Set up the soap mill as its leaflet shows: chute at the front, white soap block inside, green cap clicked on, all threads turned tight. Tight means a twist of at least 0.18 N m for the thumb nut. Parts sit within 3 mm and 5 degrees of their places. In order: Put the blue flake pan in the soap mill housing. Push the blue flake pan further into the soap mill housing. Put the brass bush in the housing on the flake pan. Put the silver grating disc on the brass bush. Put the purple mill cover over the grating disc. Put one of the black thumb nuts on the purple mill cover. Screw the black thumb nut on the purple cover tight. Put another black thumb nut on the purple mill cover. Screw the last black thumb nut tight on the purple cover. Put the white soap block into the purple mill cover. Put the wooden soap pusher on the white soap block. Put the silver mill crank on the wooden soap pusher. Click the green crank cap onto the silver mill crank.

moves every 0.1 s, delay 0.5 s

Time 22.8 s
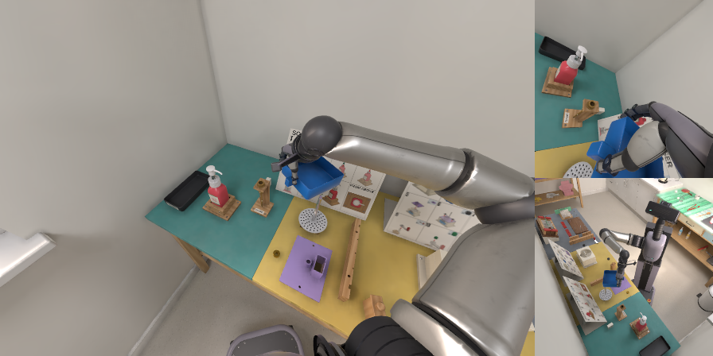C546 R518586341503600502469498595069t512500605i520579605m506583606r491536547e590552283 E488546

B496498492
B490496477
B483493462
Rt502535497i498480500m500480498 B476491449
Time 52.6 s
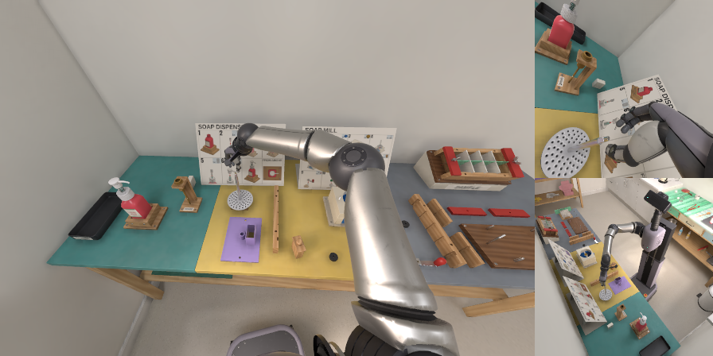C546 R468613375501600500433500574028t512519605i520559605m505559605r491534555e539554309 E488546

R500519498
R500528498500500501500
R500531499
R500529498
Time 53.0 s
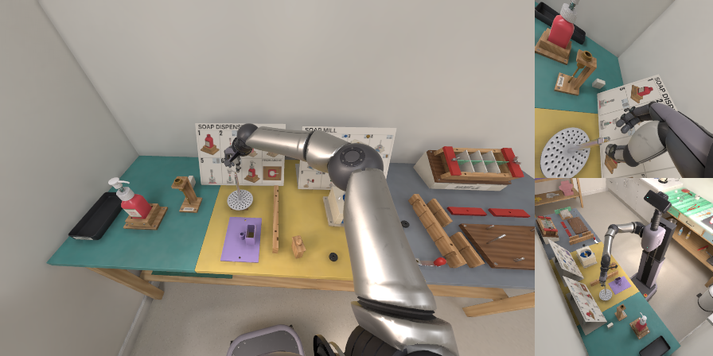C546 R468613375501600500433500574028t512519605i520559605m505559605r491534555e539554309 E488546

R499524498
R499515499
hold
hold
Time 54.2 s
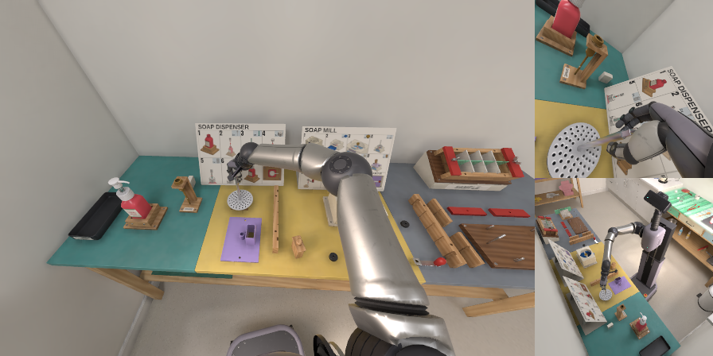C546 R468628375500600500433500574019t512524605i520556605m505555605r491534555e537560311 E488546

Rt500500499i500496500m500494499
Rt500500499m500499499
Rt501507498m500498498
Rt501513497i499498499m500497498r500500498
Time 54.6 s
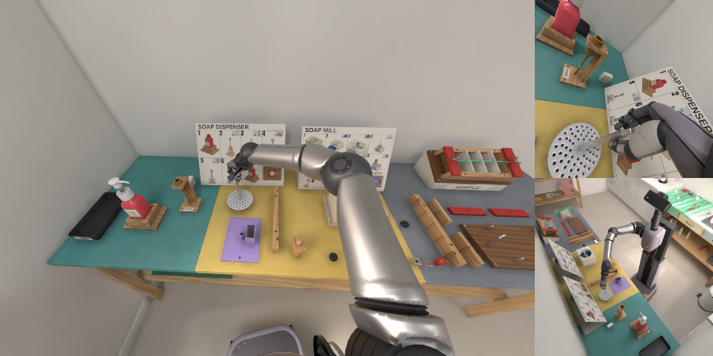C546 R468628375500600500433500574009t512529605i520551605m505548606r491534555e537560311 E488546

hold
Rt500508498r500500497
Ri499494498
Rr500500498
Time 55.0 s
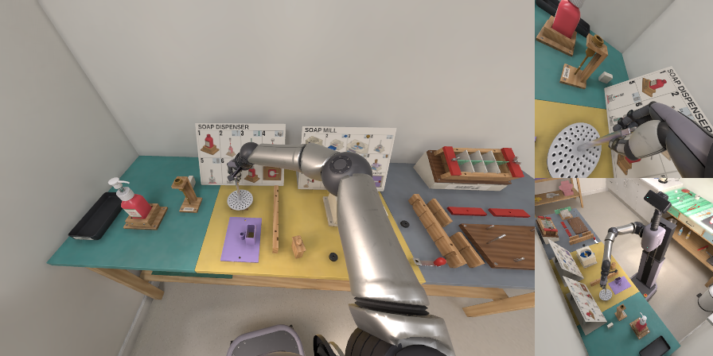C546 R468628375500600500433500574006t513528605i520549606m505545605r492534555e537560311 E488546

Rr500500498
hold
R500497498m500498500r500500498
R500486498e505496499
R501472499e507491498
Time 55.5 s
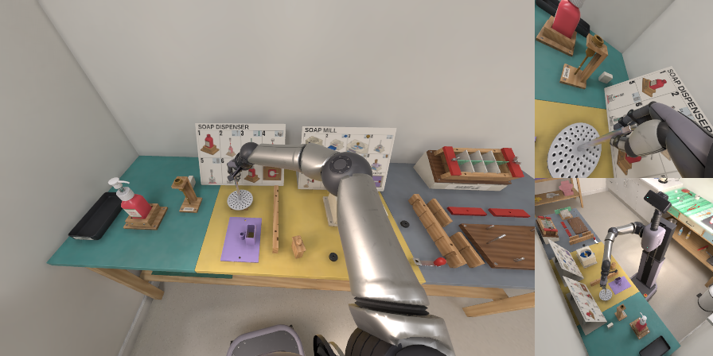C546 R468628375500600500433500574003t513532605i520551606m505544605r492534552e537560311 E488546

R507461499m500498499r500501499
R517457499t500508497r500501498
R534462498t500509497i498493498m500497498
R549470498r500501498
R559477497t501510496i498492497m499496498e550492487
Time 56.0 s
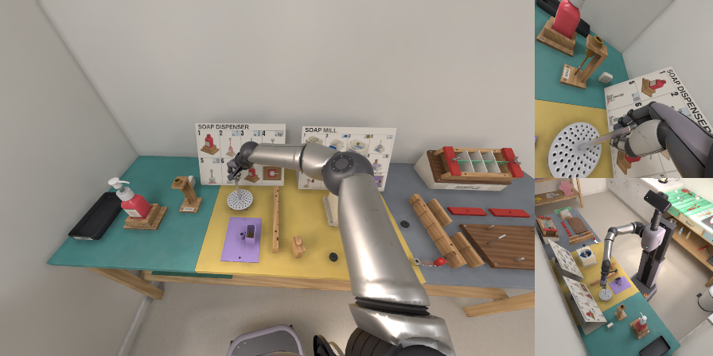C546 R468624374500600500433500574004t513531605i520551606m505544606r492534550e539559310 E488546

R563481497i499492497r500501499e551497485
R564483497t501510497m500497499e550501483
R564484497e547503481
R563485496
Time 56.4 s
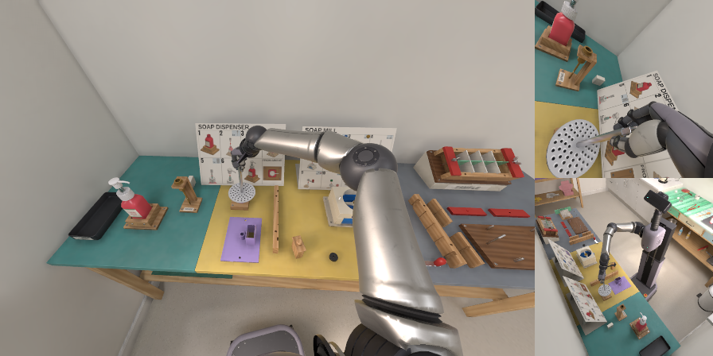C546 R478612374499600500433499574003t513532604i520551606m506544605r492535548e549552308 E488546

R563485495
R564486495
R564487495
R564487495
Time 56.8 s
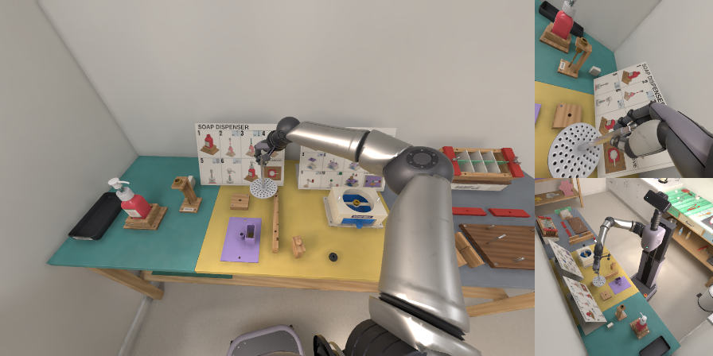C546 R501606374499600500433499574002t513532604i521550606m505543605r491536547e566552302 E488546

R564487495
R564488495e524513480
R564489494
R564490494
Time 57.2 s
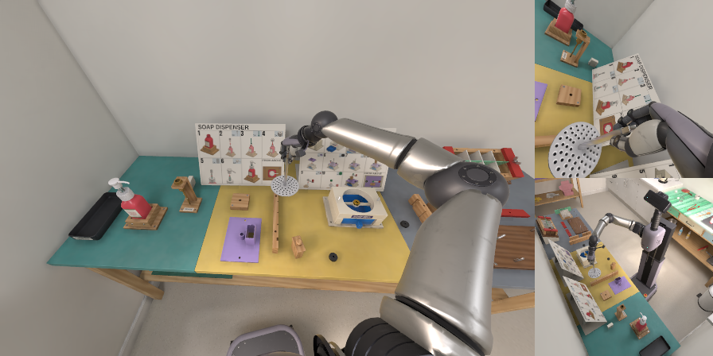C546 R524602373499600500433499574002t513532605i521550606m506543605r491536547e580554294 E488546

R564489493
R564490492
R564491491
R563497486i498492497m499499499
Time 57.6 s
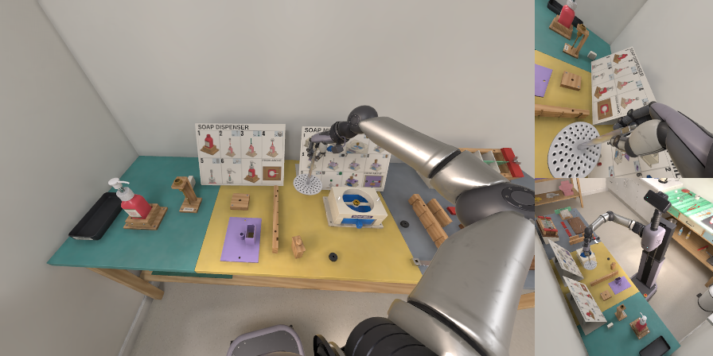C546 R547598372499600500433499574002t513532605i521550606m506543605r491536547e589558286 E488546

R560503481
R552513478
R542521479
R525528485
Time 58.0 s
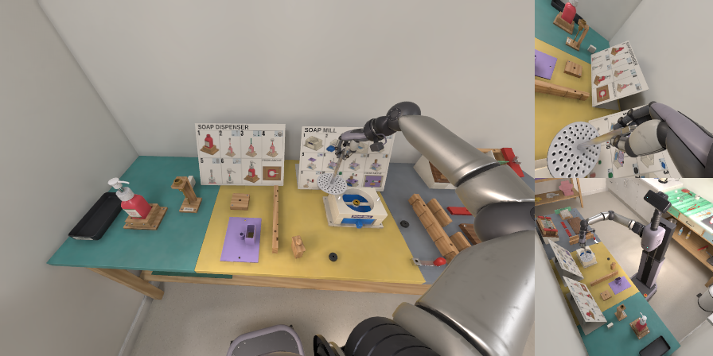C546 R570595369499600500433499574002t513532605i521550606m506543605r491536547e594560281 E488546

R511529492
R502520497
R499509499
hold
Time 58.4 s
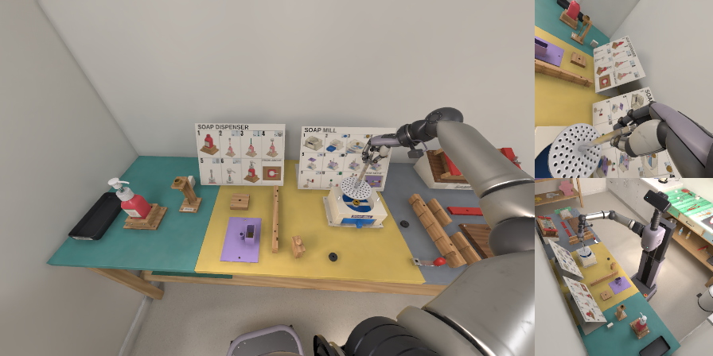C546 R589599363499600500433499574002t512532605i520550605m505544605r491536547e598564275 E488546

hold
hold
hold
Ri498491497m501499500
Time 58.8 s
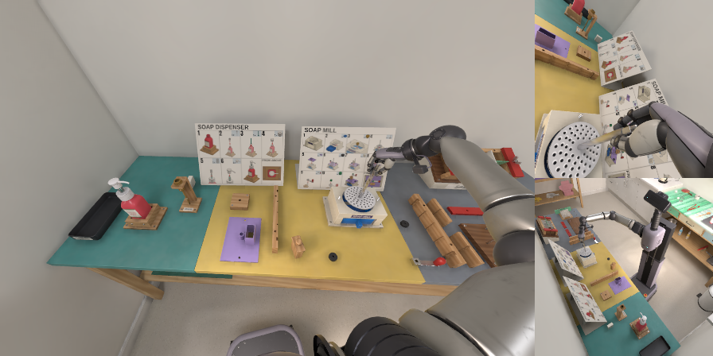C546 R592607361499600500433500574002t512532605i520550605m505544605r491536547e600567272 E488546

R497498499
hold
hold
hold
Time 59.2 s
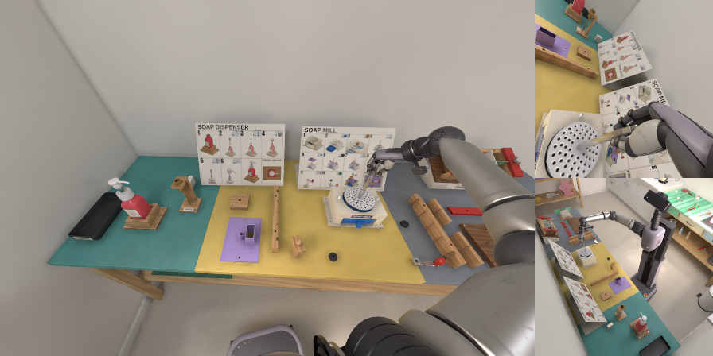C546 R592607361499600500433500574002t512532604i520550605m505544605r491536547e600567273 E488546

hold
R500499500
R501500500
R501501501
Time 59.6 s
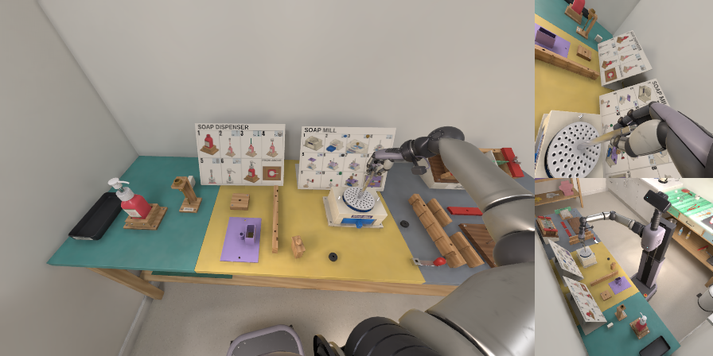C546 R592607361499600500433500574003t513532605i520550606m506544605r491536547e600567272 E488546

R501501501
R501501501
R502501501
hold
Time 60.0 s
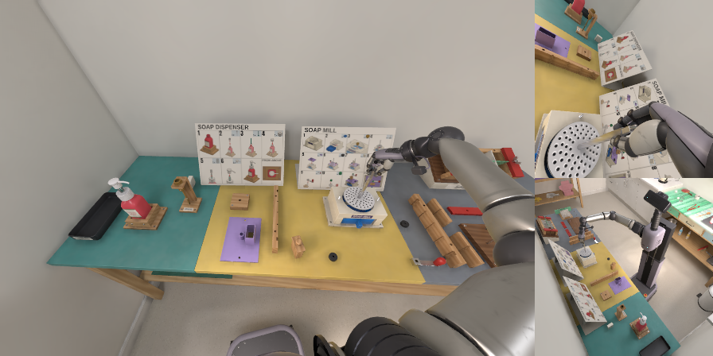C546 R592607361499600500433500574003t513532605i520550606m506544605r491536547e599567273 E488546

hold
hold
R498498499
hold
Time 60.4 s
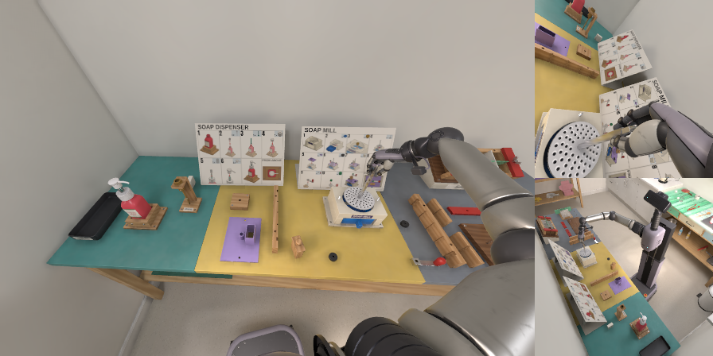C546 R593608362499600500433500574003t513532605i520550606m506544605r491536547e599567273 E488546

R498498499
R498498498
hold
R497498499
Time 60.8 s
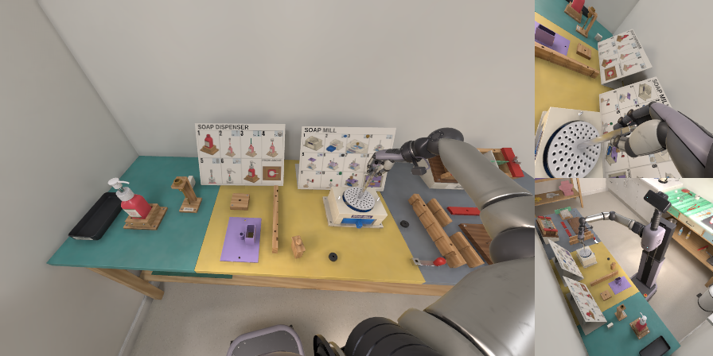C546 R593609362499600500433500574003t513532605i520550606m506544605r491536547e599567274 E488546

hold
R498499499
hold
hold
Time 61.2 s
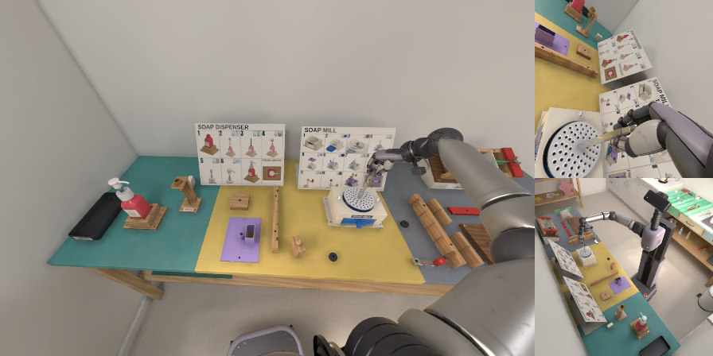C546 R593609362499600500433500574003t513532605i520550606m506544605r491536547e599567273 E488546

hold
hold
R499499499
R499501498
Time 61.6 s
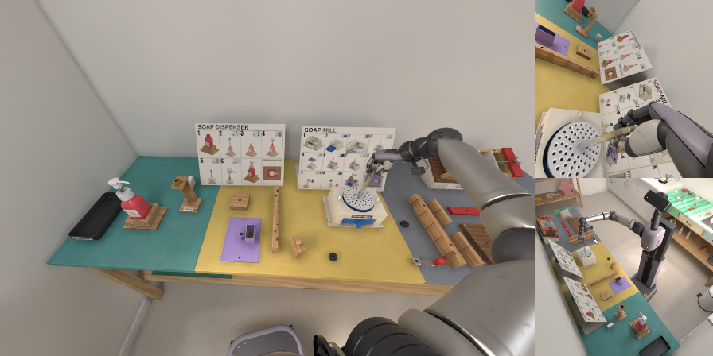C546 R593609362499600500433500574003t513532605i520550606m506544605r491536547e599567273 E488546

R499502498
R499502498
R499502498
R499504498
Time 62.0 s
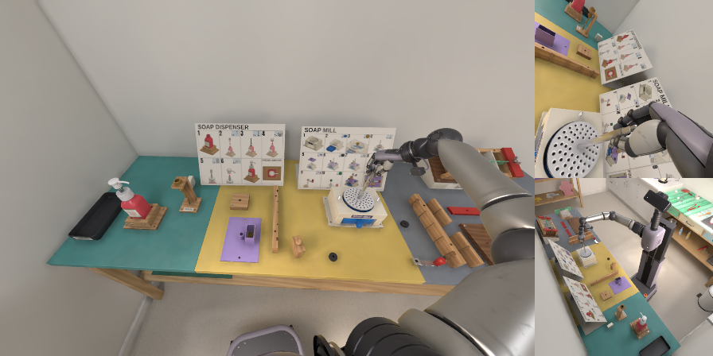C546 R593609362499600500433500574003t513532605i520550606m506544605r491536547e599567273 E488546

R499498500
hold
Rt502510497
hold
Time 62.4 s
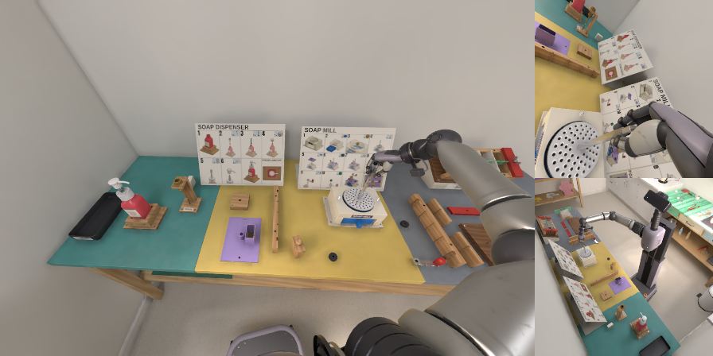C546 R593610362499600500433499574002t513532605i520550606m506544605r491536547e599568273 E488546

hold
hold
R499497499
R500496499
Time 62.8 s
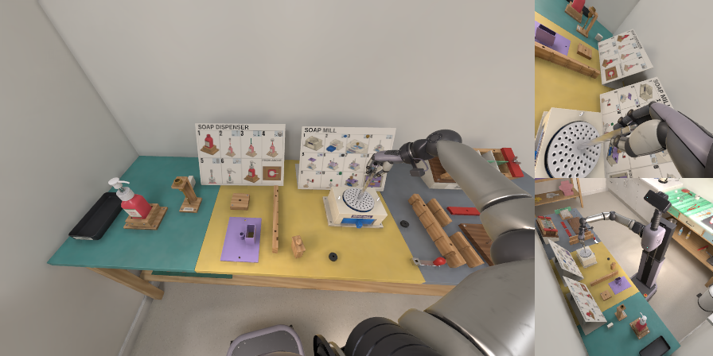C546 R593609362499600500433500574002t513532605i520550606m506544605r491536547e599567273 E488546

R499495499
R499496499
hold
hold
hold
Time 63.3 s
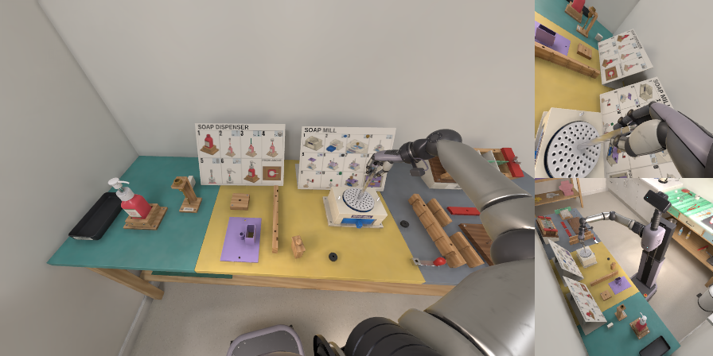C546 R593609362499600500433500574003t513532605i520550606m506544605r491536547e599567273 E488546

R498498499
hold
hold
R498498498
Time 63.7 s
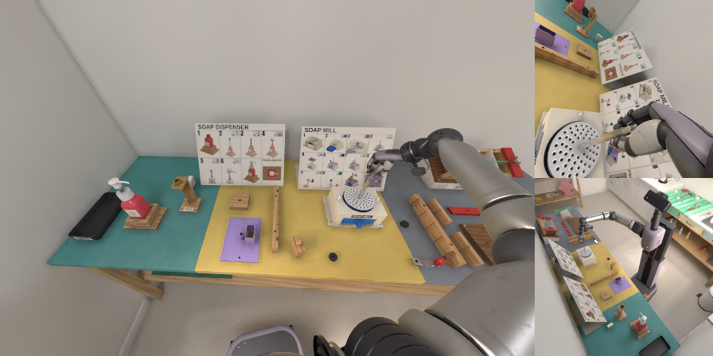C546 R593609362499600500433500574003t513532605i520550606m506544605r491536547e599567273 E488546

hold
hold
hold
hold
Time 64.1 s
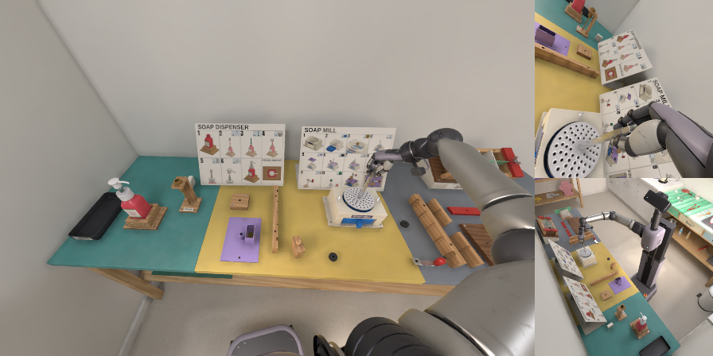C546 R593609362499600500433500574003t513532605i520550606m506544605r491536547e599567273 E488546

R498500499
R498501499
R498503499
R499503499
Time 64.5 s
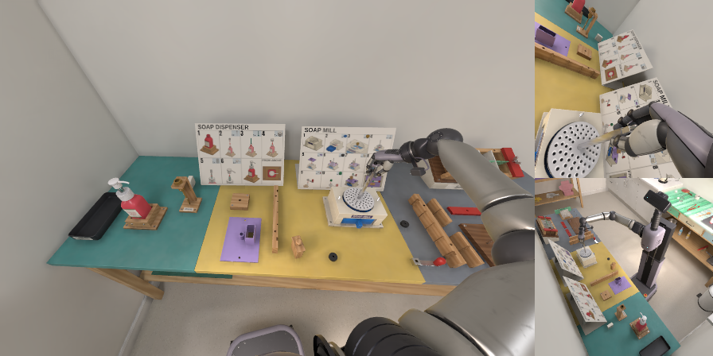C546 R593609361499600500433500574003t513532605i520550606m506544605r491536547e599567273 E488546

R499503499
R499498499
hold
hold
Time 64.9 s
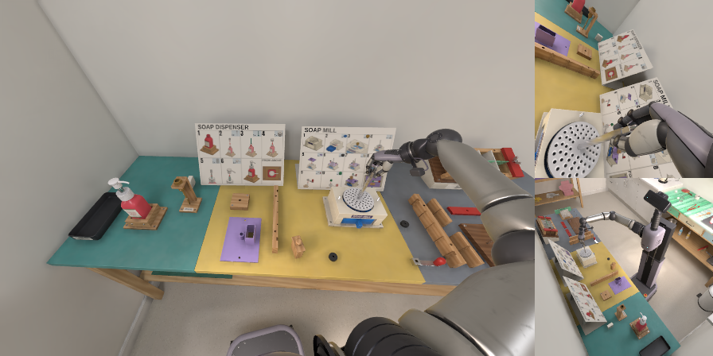C546 R592609362499600500433500574002t513532605i520550606m506544605r491536547e599567273 E488546

hold
hold
hold
R499497499
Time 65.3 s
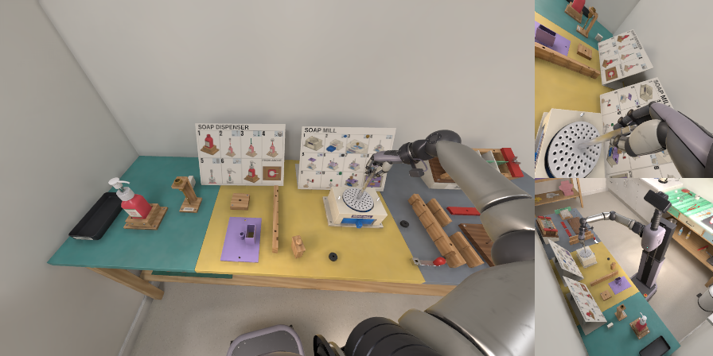C546 R592609362499600500433500574002t513532605i520550606m506544605r491536547e599567273 E488546

R499495499
hold
hold
hold
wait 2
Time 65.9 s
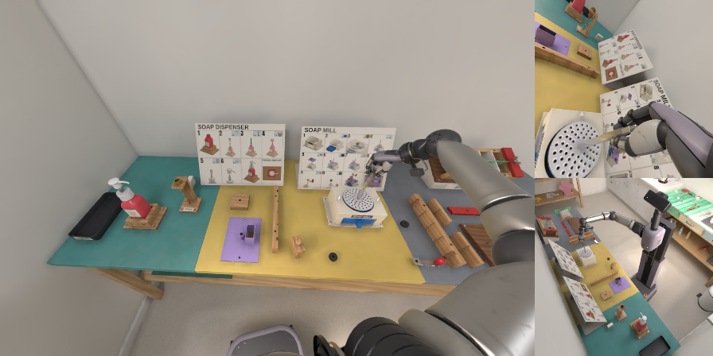C546 R592609361499600500433500574002t513532605i520550606m506544605r491536547e599567273 E488546

R499499499
R500501499
R500502499
R500503499
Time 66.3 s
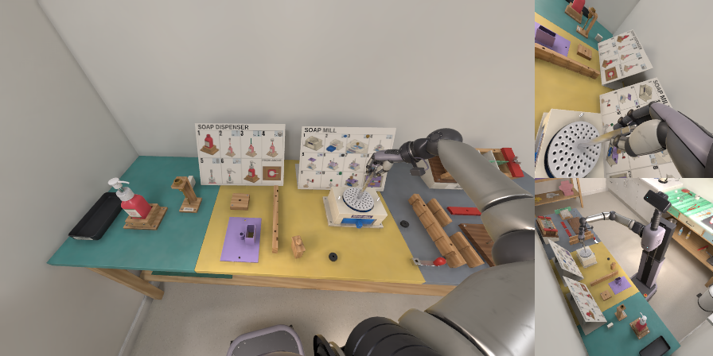C546 R592609361499600500433500574002t513532605i520550606m506544605r491536547e599567273 E488546

R499503499
R499503499
R499503498500501500500
R500504498
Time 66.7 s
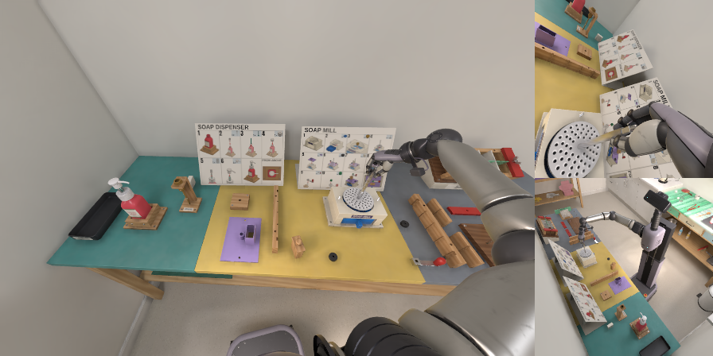C546 R593609362499600500433500574002t513532605i520550606m506544605r491536547e599567273 E488546

R500504498
R500504499500501500500
R499502499
hold
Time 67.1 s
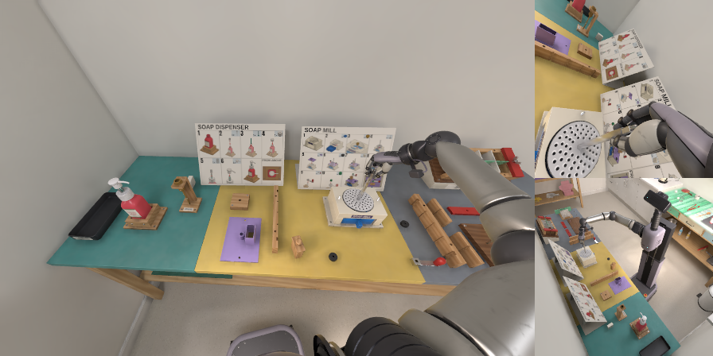C546 R593611361499600500433500574002t513532605i520550606m506544605r491536547e599568273 E488546

hold
hold
R499499499t501508498i498493498
Rt500503499i499498499m500499500
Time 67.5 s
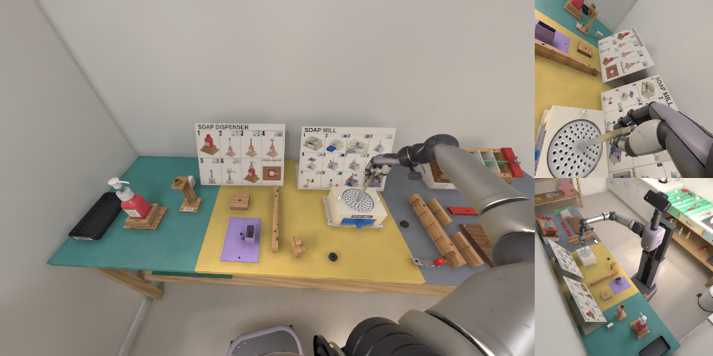C546 R593613361499600500434500575002t513532605i520550606m506544605r491536547e600568272 E488546

Rt500499500i500501500m500501500
Rt500498500i500502500m500502500
Rt500497500i500503500m500504500
Rt500496500i500504500m500505500
Rt500489500i500510500m500515500r500499504
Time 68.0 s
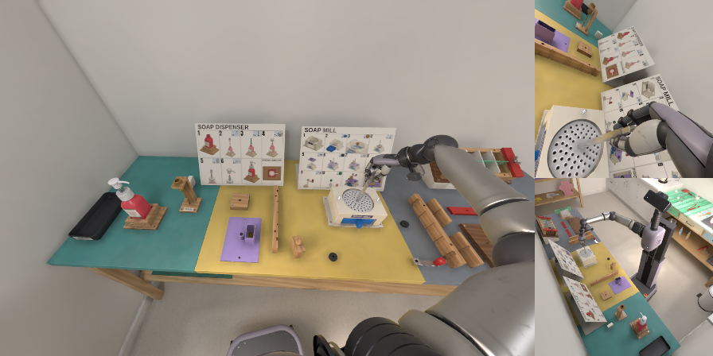C546 R593613361499600500434500575003t513532605i520551606m506544605r491536547e600568272 E488546

Rt500489500i500508500m500514500r500498505
Ri500504499r500498506
Rr500499505
hold
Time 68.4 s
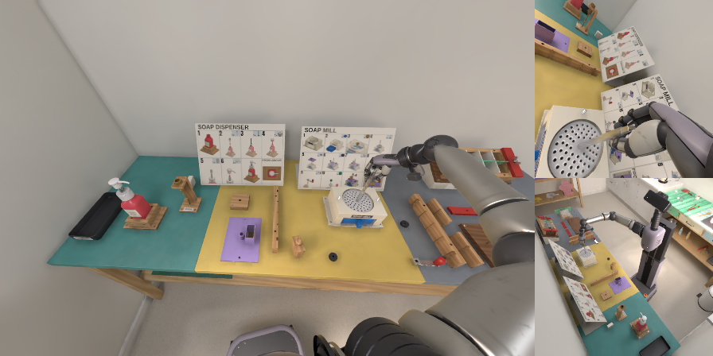C546 R593613361499600500434500575009t513529605i520554606m506547605r491536547e600568273 E488546

Rr500500502
hold
hold
R499486499
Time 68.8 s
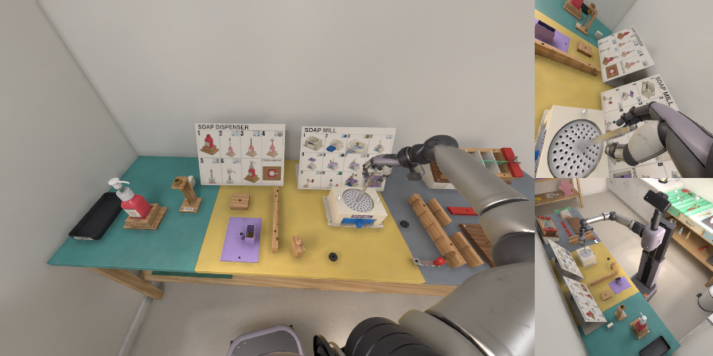C546 R593613361499600500434500575030t513518605i520561605m506561605r492534553e600568273 E488546

R499472499
R498459499
R495456498500497500500t500497500i499504501m500503500
R485469495501491500500t500488500i499512501m500512500
R475487491501485499500t500480500i500520500m500520500
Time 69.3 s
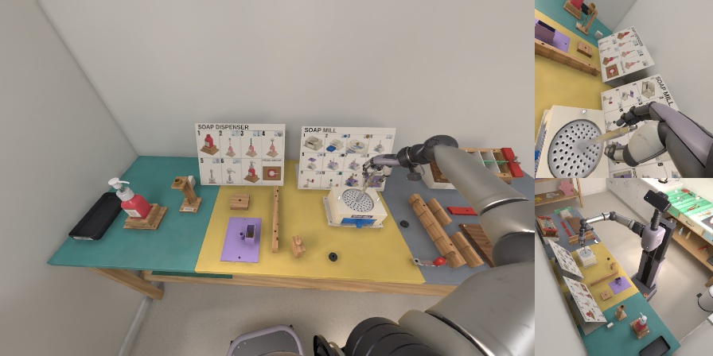C546 R593612361499600500434500575031t513518605i520561605m506561605r492534555e600568272 E488546

R467502488502481498500t500480500i500519500m500519500
R463509486502479498500t500487499i500512499
R462513486502478499500
R462514486502477499500
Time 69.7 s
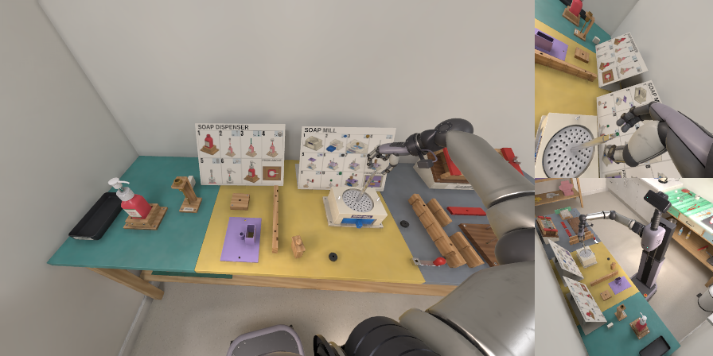C546 R592599361499600500431499572037t513515605i520565606m506564605r492534555e599565273 E488546

R463515487502477499500
R463515487502478499500
R463515487502478500500
R463515487502478500500
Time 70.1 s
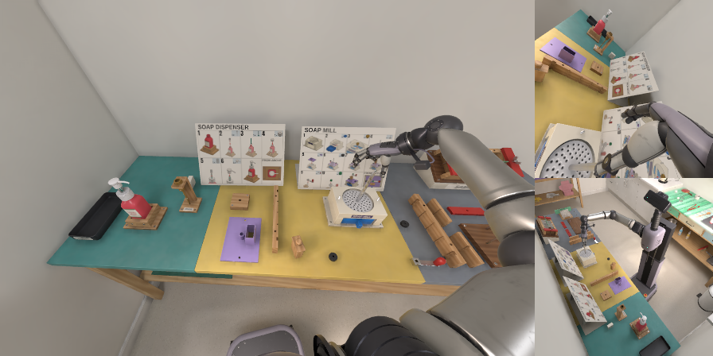C546 R580601357501600503416499554075t513496605i520583605m506583606r492534555e600566272 E488546

R464516487502478500500
R464516488503478500500
R464516488503478500500
R463515488503477500500
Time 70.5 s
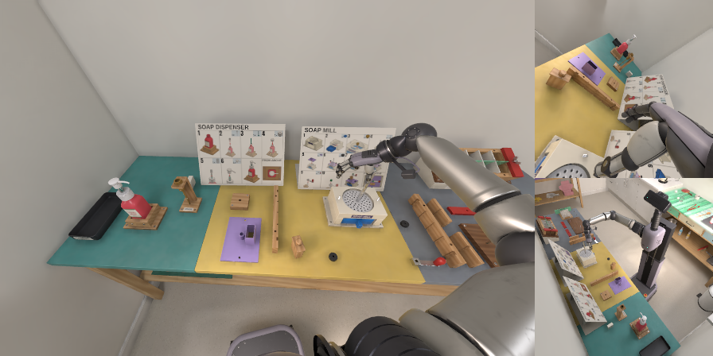C546 R567606352501600506404499528076t513495604i520584605m506583605r492534555e599566273 E488546

R463515488502477500500
R463515488502478500500e490500516
R463516488502478501500
R464515488502478501500
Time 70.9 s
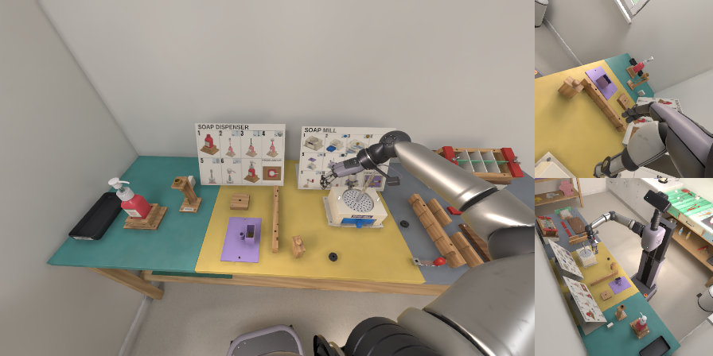C546 R554612348499600509400499501076t513495604i520584605m506583605r492534555e598566276 E488546

R463515489502478501500
R463515489503477501500
R463514489503477501500
R463514489502478502500
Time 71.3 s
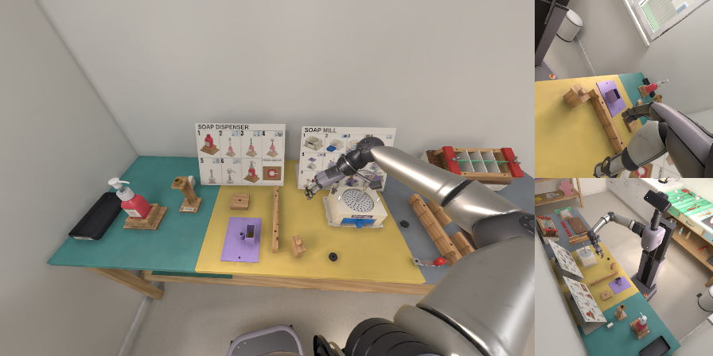C546 R542618344497599511403500474076t513495604i520584605m506583605r492534555e594565281 E488546

R463514490502478502500
R462514491502478502500
R462513491502478502500
R462513491502478502500
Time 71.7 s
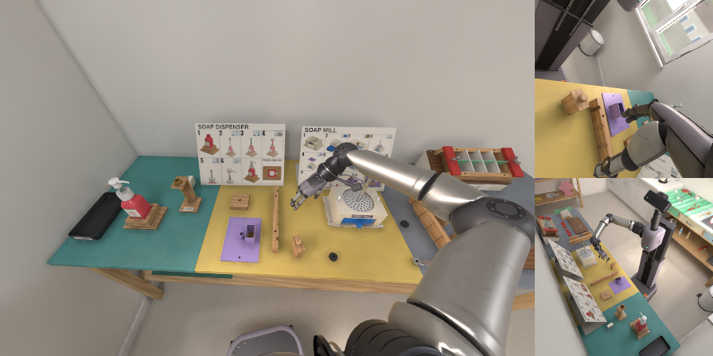C546 R529623341492599513414500448076t513495604i520584605m506583605r492534555e589564289 E488546

R462513491502478502500e470507522
R462513491502478502500e469511521
R462514491501478502500e465511521
R463514492501478502500
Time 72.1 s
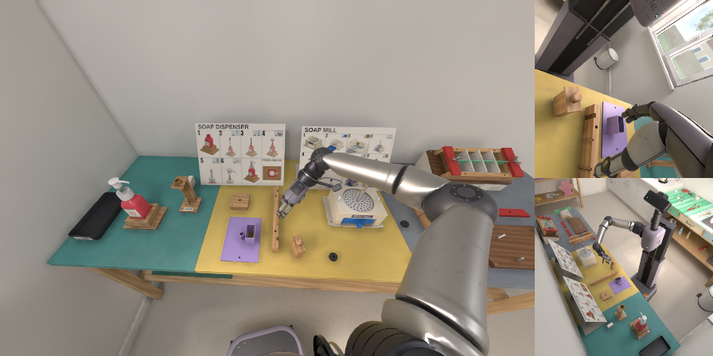C546 R516628337486598512431499427076t513495604i520584605m506583605r492534555e580564297 E488546

R462514493501478503500
R463514493501478503500
R464515493501478503500
R467516494501479502500
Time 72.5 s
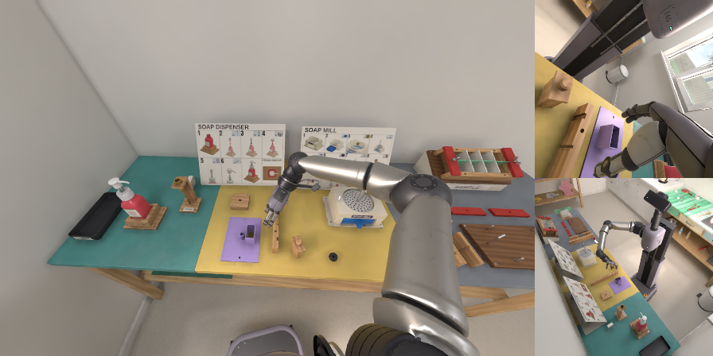C546 R502633334481598509454499411076t513495604i520584605m506583605r492534555e569567304 E488546

R475519495501484501500
R484519496501490501500
R492514497501495501500
hold
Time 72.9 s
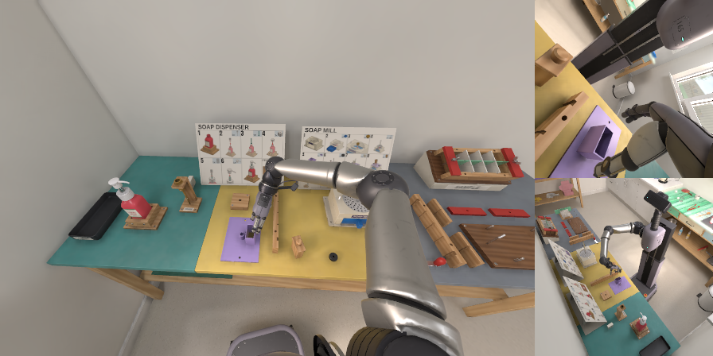C546 R489639332476597504479499402076t513495604i520584605m506583605r492534555e555571310 E488546

hold
R500500500500500500500
hold
R499499499
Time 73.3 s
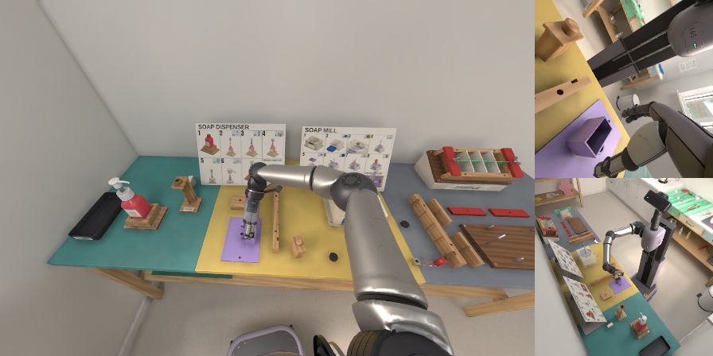C546 R483645331474597501495499400076t513495604i520584605m506583605r492534555e546575312 E488546

R499501499
R499509498
R499520497
R498525497
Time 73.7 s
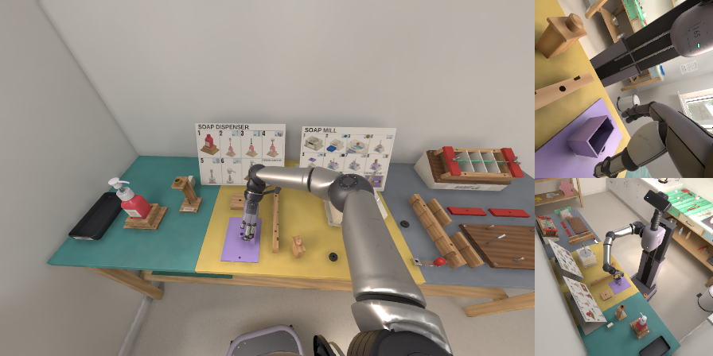C546 R483646331474597501495499400076t513495604i520584605m506583605r492534555e545576312 E488546

R499525498
R499516499501500500500
hold
hold
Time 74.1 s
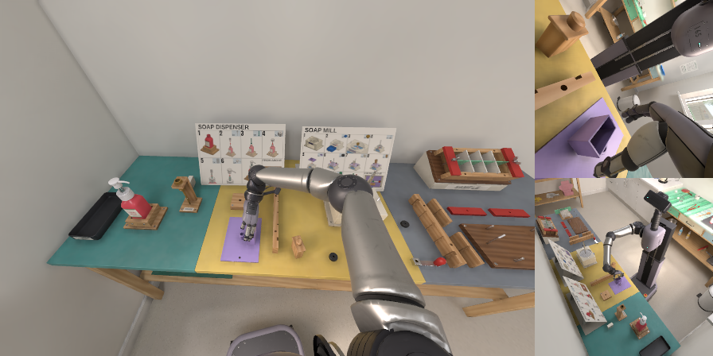C546 R482649331474597501495499400076t513495604i520584605m506583605r492534555e544577312 E488546

R500500499t500505500i500495500m500496500
Rt500506500
Ri500495500m500495500
Rt500505500i500495500m500495500
